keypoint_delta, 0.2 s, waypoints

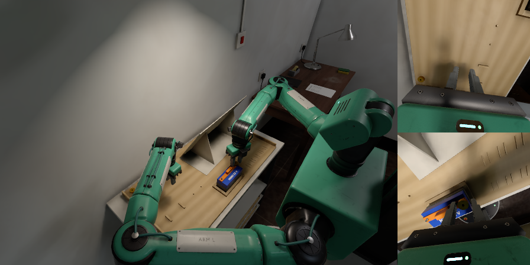R 177 776 676, -1 100 0, 86 1 51, 34. L -133 757 559, 0 100 1, 75 1 -66, 25. Camera 882, -1 65 76, 100 1 0

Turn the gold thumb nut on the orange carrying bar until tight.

R499500499520500483483499520 L500500500
